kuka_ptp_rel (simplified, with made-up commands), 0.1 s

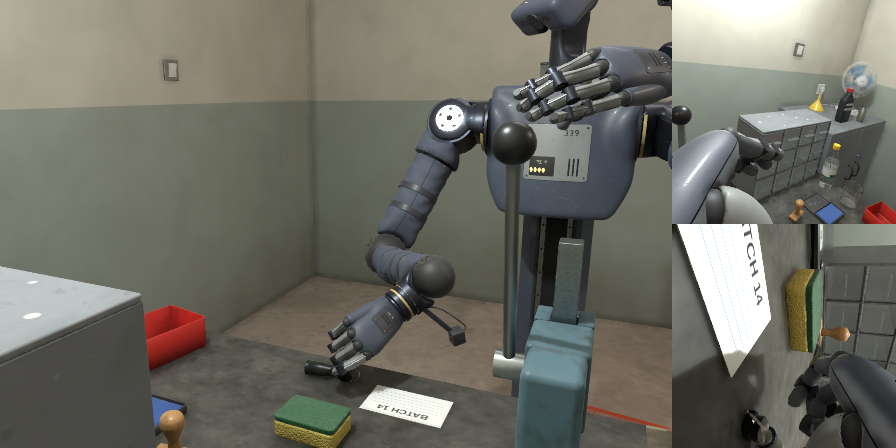R joints 24 21 -37 96 -25 -88 13, 570 -284 27, 3 -74 -67, 100 4 0, 25, tips 16 19 106, 17 75 107, 6 44 74, -10 40 66, -22 39 59. L joints 65 16 -19 88 74 -75 35, 608 22 451, -11 -81 -57, -90 33 -29, 96, tips 15 12 123, 21 -106 124, 4 -106 125, -13 -107 122, -28 -104 102. Torso joints 616. Camera 1345 93 473, -88 -43 -23, -44 90 -1

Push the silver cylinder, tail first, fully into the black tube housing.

R: PTP_REL {A1 -0.90, A2 1.04, A3 -0.40, A4 0.58, A5 0.45, A6 2.07, A7 -0.32}
R: GRIP(20.3)
L: PTP_REL {A1 -0.01, A2 0.01, A3 0.02, A4 -0.06, A5 0.03, A6 0.01, A7 -0.06}
